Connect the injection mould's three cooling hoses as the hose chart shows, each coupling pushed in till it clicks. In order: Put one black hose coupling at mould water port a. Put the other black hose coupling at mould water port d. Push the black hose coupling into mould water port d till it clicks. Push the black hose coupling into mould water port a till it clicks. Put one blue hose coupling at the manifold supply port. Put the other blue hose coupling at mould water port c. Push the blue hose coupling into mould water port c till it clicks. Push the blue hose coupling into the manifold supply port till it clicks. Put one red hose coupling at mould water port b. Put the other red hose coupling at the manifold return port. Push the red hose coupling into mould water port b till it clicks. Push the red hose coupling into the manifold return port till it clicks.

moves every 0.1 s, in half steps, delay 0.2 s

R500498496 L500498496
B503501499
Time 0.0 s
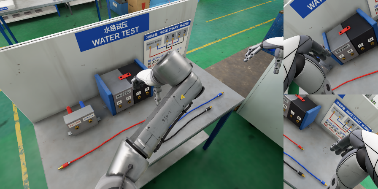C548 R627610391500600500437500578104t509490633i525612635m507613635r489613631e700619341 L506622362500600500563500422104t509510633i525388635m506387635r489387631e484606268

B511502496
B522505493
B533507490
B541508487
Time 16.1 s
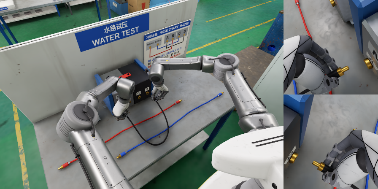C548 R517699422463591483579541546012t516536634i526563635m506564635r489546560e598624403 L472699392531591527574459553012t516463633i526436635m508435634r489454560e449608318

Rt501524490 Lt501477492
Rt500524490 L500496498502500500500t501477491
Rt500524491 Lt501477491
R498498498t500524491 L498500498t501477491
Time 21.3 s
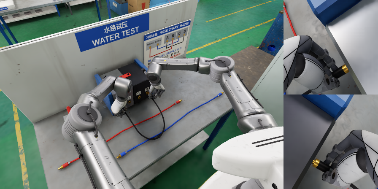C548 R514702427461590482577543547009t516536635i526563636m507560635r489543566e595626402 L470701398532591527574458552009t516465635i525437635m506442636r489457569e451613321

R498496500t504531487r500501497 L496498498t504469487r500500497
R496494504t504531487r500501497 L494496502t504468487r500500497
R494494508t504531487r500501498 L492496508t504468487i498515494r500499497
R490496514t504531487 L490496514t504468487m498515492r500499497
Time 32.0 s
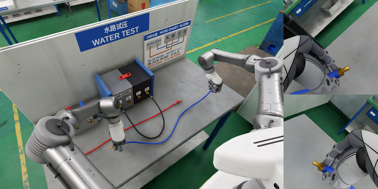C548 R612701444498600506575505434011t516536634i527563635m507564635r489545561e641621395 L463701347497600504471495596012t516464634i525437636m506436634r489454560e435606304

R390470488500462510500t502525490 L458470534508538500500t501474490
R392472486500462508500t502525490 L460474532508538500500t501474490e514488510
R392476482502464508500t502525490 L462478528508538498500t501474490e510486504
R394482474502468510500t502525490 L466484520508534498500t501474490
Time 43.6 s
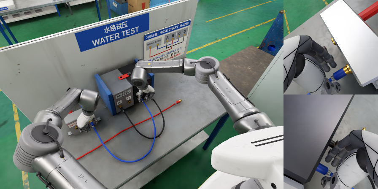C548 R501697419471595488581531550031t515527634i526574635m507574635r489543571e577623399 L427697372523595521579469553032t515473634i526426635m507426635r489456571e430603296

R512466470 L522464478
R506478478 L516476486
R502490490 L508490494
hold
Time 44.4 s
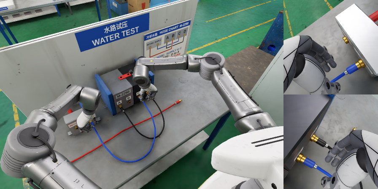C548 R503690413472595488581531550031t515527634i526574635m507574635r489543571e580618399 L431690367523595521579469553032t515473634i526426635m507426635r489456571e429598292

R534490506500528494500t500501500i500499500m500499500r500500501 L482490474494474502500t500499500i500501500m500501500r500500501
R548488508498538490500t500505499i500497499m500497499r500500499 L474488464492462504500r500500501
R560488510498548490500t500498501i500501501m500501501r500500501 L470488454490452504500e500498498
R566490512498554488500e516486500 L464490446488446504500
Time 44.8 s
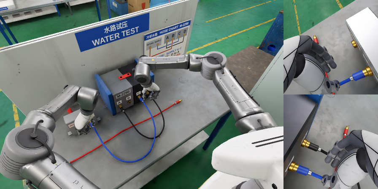C548 R510688415474596493591527533026t515530634i526572635m507572635r489543571e583618400 L427688362518596521568473568028t515471634i526427635m507427635r489456572e429597290

R570496514496558486500m500502500e514486500 L462496444486442504500
R570500514496558486500t500499500e514486500 L460502444486442504500
R570508516498558486500e516494502 L462508446486444502500
R570512516498558486500e520508504 L462512444486442502500
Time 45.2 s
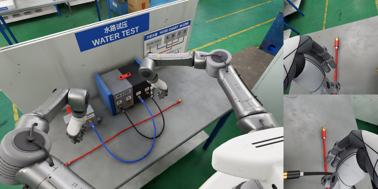C548 R524688418481598501598519491028t515528634i526573636m507573635r489543572e588614400 L419687350506598518534481592029t515472634i526427635m507427635r489456572e427598288

R570514516496558486500 L462512446486442504500
R570514516496558486500 L462514446486444504500
R570512516498558488500 L462514446488444504500
R570514514498556488500 L462514446488444504500
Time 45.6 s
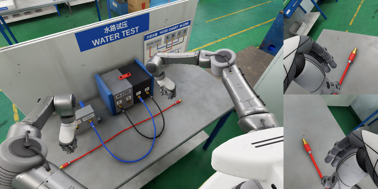C548 R540691422493600505586509450029t515528634i526573636m507573635r489543572e595617401 L409690338498600508492491599029t515472634i526427635m507427635r489456572e424603285

R562512514498550488500 L464510452488450504500
R552510512498544490500 L470508460490458502500
R538508508498532492500 L480508470494470502500
R526504504498520496500 L488504480496482502500
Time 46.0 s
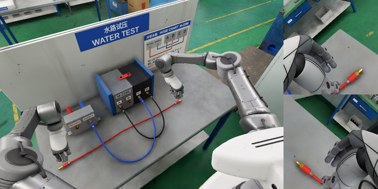C548 R553694426503600505561502421029t515528634i526573636m507573635r489543572e603621402 L401693328495600498455499589029t515472634i526427635m507427635r489456572e420608281

R512500500500508498500 L494500488498490502500
hold
R502498498500500500500
hold
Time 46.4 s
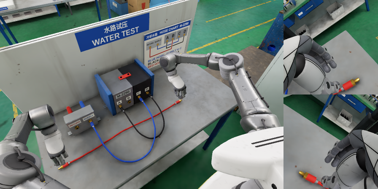C548 R557694427506600504553500415029t515528634i526573636m507573635r489543572e605622402 L399694325494600496447500585029t515472634i526427635m507427635r489456572e419610279

R502502498 L502502500
R504514500 L502514498
R506530502 L500530498
R510548504 L500550498500498500500e502534524
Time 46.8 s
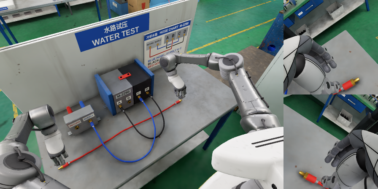C548 R557696427506600503553500415029t515528634i526573636m507573635r489543572e605623402 L399695325494600496447500585029t515472634i526427635m507427635r489456572e419611279

R512560506 L500562496
R512560504 L498558498
R508550502 L500552496
R504538500 L500540496502498500500
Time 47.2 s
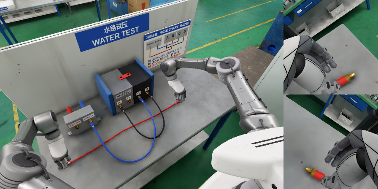C548 R559708428506600503553499415029t515528634i526573636m507573635r489543572e605630403 L399708325494600496446501584029t515472634i526427635m507427635r489456572e419618283

R502530498 L502528498
R502520498 L502520498
R502514498 L502514498
L502506498
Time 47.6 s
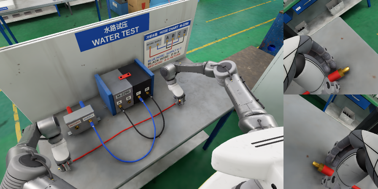C548 R559715429506600503553500415029t515528634i526573636m507573635r489543572e603634403 L399715325494600496446500584029t515472634i526427635m507427635r489456572e419623284

hold
R502502498m500500501
Ri500500499 Lm500499501
Rt500502500i500497500 Lt500499500i500501500m500500501
Rt501505500i500494500m500497501 Lt501496500i500504500m500504501
Rt501505500i500495500m500496500
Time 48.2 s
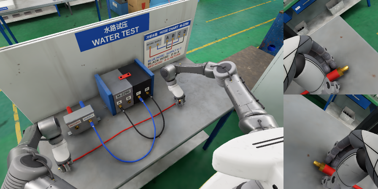C548 R559716428506600503553500415028t515528634i526573635m507572635r489543572e603634403 L399716325494600496446500584029t515472634i526427635m507427635r489456572e419623284

Rt501505500i500494500m500496500 Lt501496500i500504500m500504500
Rt501504500i500494500m500496500 Lt501497500i500504500m500505500
Rt501504500i500494500m500496501 Lt500497500i500504500
Rt500499500i500499500m500496501 Lt500497500i500504500m500504501
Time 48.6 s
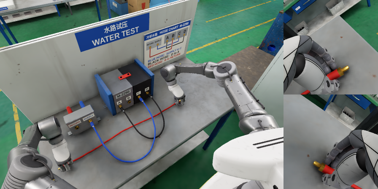C548 R559716428506600503553500415018t516533634i526566636m507568635r489543572e603634403 L399716325495600496446500584020t516467634i526432635m507431635r489456572e419623284

Rm500496500 Lt501496500i500505500m500499501
Rm500495500 Lt500499500i500501500m500499500
R500504500t501507499i499495499m500499500r500500499 Lt501490497i499504498m499504498r500500498
Rt502518495i498490497m500495498r500500497 Lt502481493i498509496m499509496r500500497
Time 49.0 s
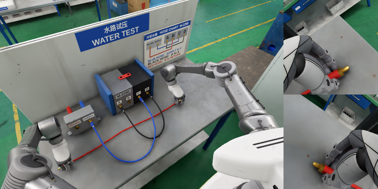C548 R560716428506600503553500415016t515532635i526564636m507564635r489543572e603634403 L399716325494600496446500584015t516466635i526435636m507434635r489456572e419623284

Rt503527491i498487495m499491495 Lt503474490i497513495m499512495r500500497
R502502498t503528489i497486494m499489494r500500497 Lt502475490r500500497
R502494498t503528489i497485494m499488494r500500497 L502498496t502476491r500500497
R502482498t503527489m500489495r500500497 L502492496t502476491r500500497
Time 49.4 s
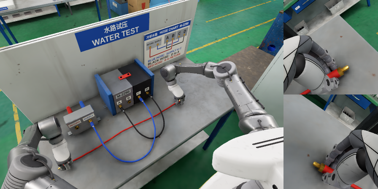C548 R559716428506600503553500415012t516535634i526562636m506563635r489543569e603634403 L399716325494600497446500584012t516464634i525436635m506436634r489456569e419623284

R500462498t503527490r500500497 L502482496t502476491r500500497
R502448496t502527490r500501497 L502472496t502476491r500499497
R502440496500498500500t502527490r500501497 L502468498t502476491r500499497
R502440496t502527490r500501497 L502468500500502500500t501476491r500499497
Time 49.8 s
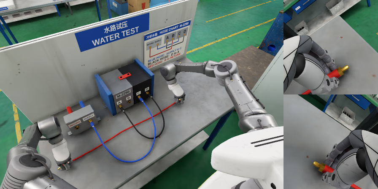C548 R559711429506600504553500415012t516535634i526562636m507563635r489544565e605630403 L399714325494600496446500584012t516464634i525436635m506436634r489456564e418621283

R496446490500490502500t502527490e496466498 L502468502502510500500t501476491r500499498
R490458478500480504500t502527490r500501498 L504466506504520498500t501476491
R482468466500468506500t502527490 L508462510506532498500t501476491r500498499
R478476456502458510500t502527490r500502499 L510460514508542498500t501476491r500499499
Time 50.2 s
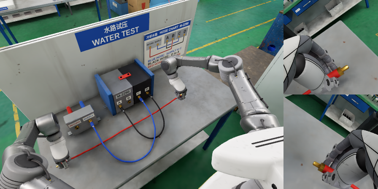C548 R558699427504600504558501419012t516535634i526562636m507563635r489545561e607622402 L399707326494600498450499587012t516464634i525436635m506436634r489455561e419616282

R476482452502454510500t502527490 L512458518510546498500t501476491
R474484450500452510500t502527490 L512458520510548498500t501476491e512462504
R470484452500452510500t502527490 L510460520510548496500t501476491e512462502
R462484454500452512500t502527489 L512464522510548496500t500476491
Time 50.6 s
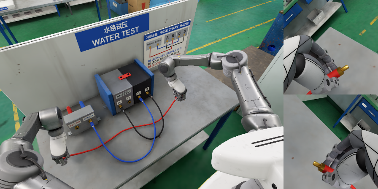C548 R553694418496600506580507441011t516535634i526562636m507563635r489547560e608617402 L401699330497600506480493598012t516464634i525435635m506436634r489453560e420607280

R446488456500452512500t502527489m499488494 L514474526510548498500t500476491
R430494460500452510500t502527490 L518482530512550498500t500476491
R414496464502452510500t502527490 L522490534512550498500t500476491
R406498466502452512500t502527490 L522496536510548496500t500476490
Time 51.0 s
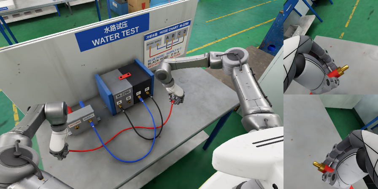C548 R543692408486599503595515474011t516535634i526562636m508564635r489547560e601614401 L404692336503599514517486598012t516464634i525435635m506436634r489453560e422600279

R404498468502452512500t502527490 L522498538510546496500t500476491
R404498472502454512500t502527490e422498488 L522498536510546498500t500476491
R404498480502458510500t502527490 L522498534510542498500t499476491
R404498492502462510500t502527490 L522498532510538498500t499476491
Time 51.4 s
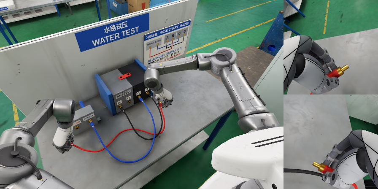C548 R521692401478598497597522510011t516535634i526562636m508563635r489547560e586613400 L408692345511598519550478584012t516463634i525435635m506436634r489453560e423599280

R404500504502466510500t502527490 L518498530508532498500t499476491
R410502512502472508500t502527490 L516500530508528498500t499476491
R424508514502476508500t502527490 L514508526506524498500t499476491
R444516512502480508500t502527490 L512516518504520500500t499476491m500511495
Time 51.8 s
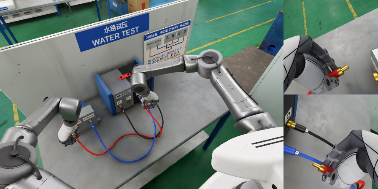C548 R500692400474596491589527537011t516535634i526562636m508563635r489547560e570615395 L412692352518596521570472565012t516464634i525435635m506436634r489453560e423599280

R466526512502486506500t502527490 L508524512504516500500t499476491e502514514
R486532510502490504500t502527490 L504530506504510500500t498476491
R496530508502494504500t502527490 L502526502502506500500t498476491
R500518504t502527490 L502518500502504500500t498476491
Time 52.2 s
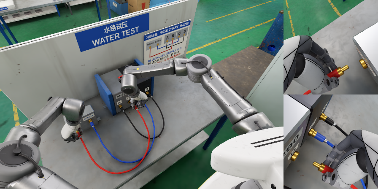C548 R488697402473595488582530549011t516535634i526562636m508563635r489547560e563619393 L414697356522595521579470554012t516464634i525436635m507436634r489453560e423601282

R502506500500500502500t502527490 L502506500t498476491
R504500500t502527490 Lt498476491i499512496
R504498500t502527490 Lt498477491
Rt502527490 Lt498477491
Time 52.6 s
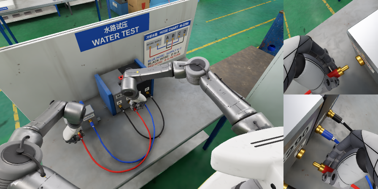C548 R487700403471595488580531551011t516535634i526562636m508563635r489547560e563621394 L414700356523595521580469551012t516464634i525436635m507436634r489453560e422603282

R502498500t502527490 L502498500t498476491
R500498506t502527490 L500498504t498476491
R496500514500502500500t502527490 L496498510t498476491
R494500520500504500500t502527490 L494498516t498477491
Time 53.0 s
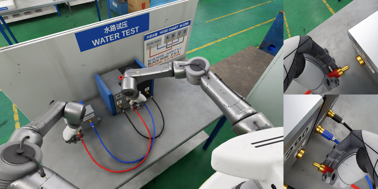C548 R487700403471595488580531551011t516535634i526562636m508563635r489547560e563621393 L414700357523595522580469551012t516464634i526436635m507435634r489453560e423603283

R494500522500504500500t502527490 L494500518500502500500t498477491
R494498516t502527490 L496498514t498476491
R494498512t502527490 L496496512500500500500t498476491
R496496510t502527490i497486495 L496496510t498477491
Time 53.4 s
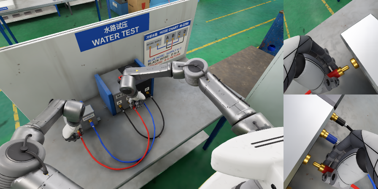C548 R485701408471595488582531549011t516535634i526562636m508563635r489547560e561622392 L412701360523595521580469551012t516464634i526436635m507435634r489453560e423605285

R498498508t502527490 L498498508t498477491
Rt502527490 L500498504t498477491
R502498500t502527490 Lt498477491
Rt502527490 Lt498477491
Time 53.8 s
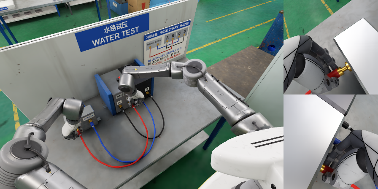C548 R484701410471595488581531549012t516535634i526562636m508563635r489547560e560623392 L411701362523595521580469551012t516464634i526436635m507435634r489453560e424606287

Rt502527489 Lt498477491
R502498500t502527490 Lt498477491
R500498504t502527490 L498496504t498477491
R498498510t502527490 L496496510t498477491
R496498512t502527490 L496498512t498477491
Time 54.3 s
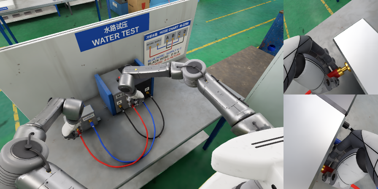C548 R484701410471595488581531549011t516535634i526562636m508563635r489547560e559623392 L411701362523595521580469551012t516464634i526436635m507435634r489453560e424606287

R494500514t502527490m498488495 L494498514t498477491
R496500510t502527490 L496498510t498477491
Rt502527490 Lt498477491
Rt502527489 Lt498476491
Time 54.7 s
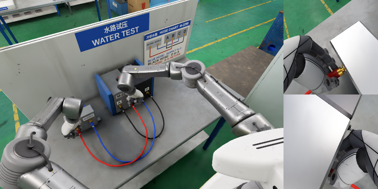C548 R483701411472595488581531549012t516535634i525562636m506563635r489547560e558624391 L410701364523595521580469551012t516464634i526436635m507436634r489453560e424607288

Rt502527489 Lt497477491
Rt501521493i498489496m500492496 Lt498482494i498509497m499509497
R502500504t500507498i500496499m500497499 L500498504t499494498i499503499m500503499
R504500500t500499500i500501500m500501500 L502498500t500501500i500499500m500499500
R508500494 L506498494
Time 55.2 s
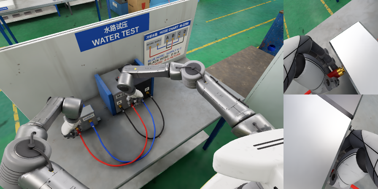C548 R483701411471595488581531549012t516534634i525562636m506563635r489547560e558624391 L410701364523595521580469551013t516464634i526436635m507436635r489453560e424607288

R512500488i500501500m500501500 L510500488i500499500m500499500
R514500482t500500499i500501500m500501500 L512500482t500501500
R514500482t500498500i500503500m500503500 L512500482t500503500i500497500m500497500
R510498488t499496500i500507500m500505500r500499503 L510498490t500503500
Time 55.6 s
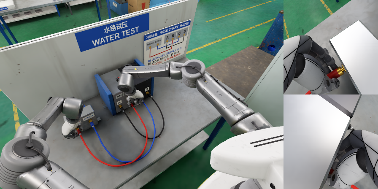C548 R484701410471595488581531549016t515532635i525564636m506565635r489547560e560623392 L410701363523595521580469551016t516466634i526434635m507434635r489453560e423606286

Rm500505500r500497507
Rt500499500m501503500r500497507 L502498500i500498500m500499500r500502504
Rt500502500i500501499r500498506 Lm500499500r500503507
Rt501504500i500496499m501498500r500499505 Lt500499500i500502500m500501500r500502510
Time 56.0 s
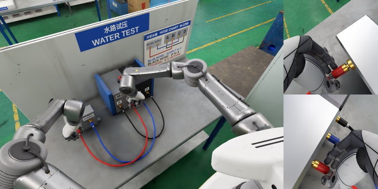C548 R485701408471595488581531549025t515528634i525570636m506570635r489545565e561623393 L412701361523595521580469551022t515469634i526431635m507431635r489454560e423605286

R504498498t501506500i500494500m500495500 Lt501496500i500505500m500504500
Rt501505500m500495500 Lr500500504
Rt500501500i500495500m500495500 Lt501496500i500505500m500504500
Rt500499500i500494500m500495500 Lt500501500i500505500m500504500
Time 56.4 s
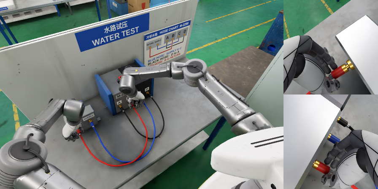C548 R485701408471595488581531549018t516533635i526566636m507567635r489543571e561623393 L411701361523595521580469551017t516467634i526433635m507433635r489456571e423605286

Ri500494500m500495500 Li499500500m500504500
Ri500500499m500495500 Lm500505500
Rm500495500 Lm500505500
Rt500503499i500498499m500497500 Lt500499500i500502499m499500500
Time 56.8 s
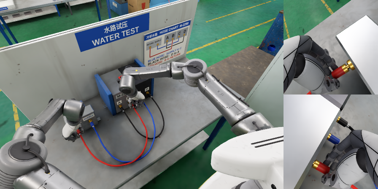C548 R485701408471595488582531549014t515531635i526562636m507561635r489543571e561623393 L411701361523595521580469551015t516467634i526435636m507438635r489456571e423605286

Rt501513496i499491498m499496497r500501499 Lt501489497i500507498m499504497r500500499
Rt502524492i497487496m499492494r500500497 Lt502479493i499511496m499509495r500500497
Rt503530489i496484494m499488493r500500497 Lt502476492i498513496m499511495
Rt503529489r500500497 Lt502476492m499511495r500500497
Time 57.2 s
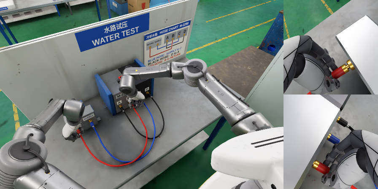C548 R485702408471595488582531549011t516533634i526561636m507558635r489544571e561623393 L411701361523595521580469551012t516466634i526436635m507440635r489456571e423605286

R500496502t503529489r500500497 L500496502t502476492r500500497
R498494506t503529489i497483494r500500497 L498494506t503475491i497514495m500512494r500500497
R496496512t503529489r500500497 L496494510t503473490i497515495m500513494r500500497
R492498516t503530489m498488494r500501497 L492496516t503472489i497516494r500499497
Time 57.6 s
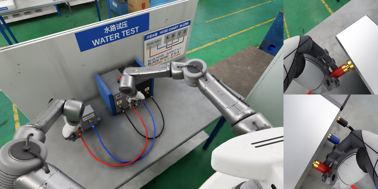C548 R485701408471595488581531549009t516534634i525561636m507558635r489543566e560623392 L411701361523595521580469551010t516465634i526437636m506440635r489456566e423606286

R488500522t503530489i497482493m498487494r500501497 L488498522t503472489m498513493r500499497
R488500526t503530489r500501497 L486500524t503472489m498513494r500499497
R490500522t503530489r500501498 L490500522t503472489r500499498
R492498518t503530489m502486493 L494498518t503472489i498515494
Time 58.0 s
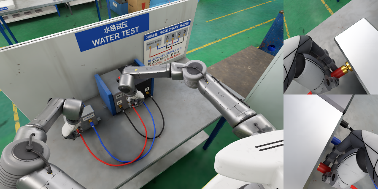C548 R484701410472595488581531549009t516535634i528562637m504558635r489544562e558624391 L410701362523595520580469551008t516464634i525438636m506442635r489455563e424607288

R492500518t504531488r500502499 Lt503472489m499514493r500498499
Rt504531488i494481493 Lt503471489i497516494
R494500512t504531488 L498498512t503471489
R498500508t504532488m497486493 L502498506t503471489
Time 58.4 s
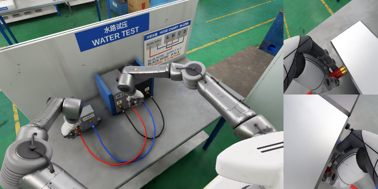C548 R484701410472595487582530549008t516534634i528561637m508557635r489546560e558624391 L410701363523595520580469551009t516464634i526438636m506441635r489453561e424608289

R500500502t504532488i494481492 L506498500t503470488
R504500498t504532488 L508498496t503470488
R504500496t504533487 L508498496t503470488
Rt504533487 Lt503470488
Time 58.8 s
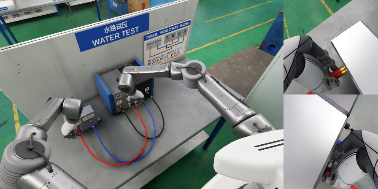C548 R484701410472595488582531549009t516534635i529560637m505557635r489547560e559623392 L410701363523595521580469551010t516465634i525437636m506441636r489453560e424607287

R502498498500500500500t504533487 Lt503470488
Rt504533487 Lt503470488m499515492
Rt504533487 Lt503470488
Rt504532488i493482493 Lt503471488
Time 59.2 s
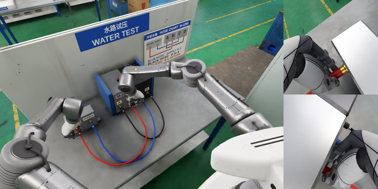C548 R484701410472595488582531549008t516534635i529560637m505556635r489547560e560623392 L410701363523595521580469551010t516465634i525437636m506441636r489453560e423606287

Rt502522492i495490495m501495495r500499502 Lt502480493i499509496m500507496r500501502
Rt500503498i499506499m502511499r500497507 Lt499499498i500495499m501491499r500503507
R504496498t498490499i500515499m501521500r500499508 Lt498512500i501485500m501483500r500501507
Rt498486500i500516499m501520500r500499506 Lt498515500i501484500m501481500r500502508
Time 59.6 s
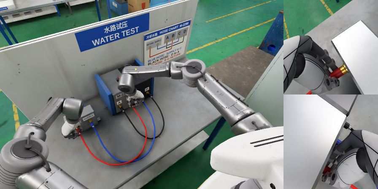C548 R484701410471595488582531549011t516535634i527563636m506561635r489545563e560623392 L410701363523595521580469551012t516464634i526435636m506438635r489455563e423606287

Rt498487500i498514499r500499505 Lt498513501i500489500
Rt499495500i499506499m500504500 Lt499505500m500496500
Ri499501500 Lt500501500i499500500
Rt500501500
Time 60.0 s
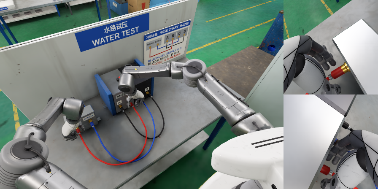C548 R484701410471595488582531549043t514521634i526580635m507580635r489544571e560623392 L411701362523595521580469551043t514479634i526420636m507420635r489457571e423606287

L502494498
R504494498 L502492498
R508486496 L502486494
R512476494 L504476488
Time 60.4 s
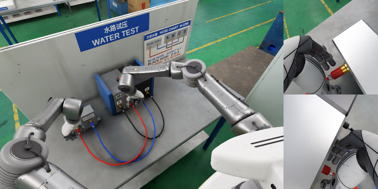C548 R484700410472595488582531549042t514522634i525580635m507580635r489543571e560623392 L410700362523595521580469551042t514479634i525420636m507420635r489457571e423606286

R520462482 L510460476e500474484
R528446468 L520446464e500460472
R532434452 L532434452
R534430442 L540428446
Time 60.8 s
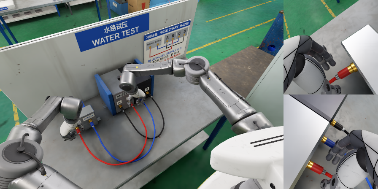C548 R487693406471595488582531549042t514522634i525579635m507580635r489543571e564617393 L412693358523595521580469551042t514479634i525420636m507420635r489457571e423599281

R532428438 L542428444
R530432440 L540430448
R526444450 L534442458
R520460464 L526460470
